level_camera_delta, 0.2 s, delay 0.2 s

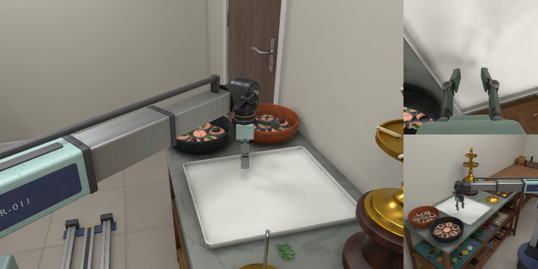R 117 582 878, 2 100 -9, -7 -9 -99, 44. Base. Camera 647, -2 48 88, 100 3 0

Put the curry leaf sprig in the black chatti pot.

R524500385483558486500 B500500500
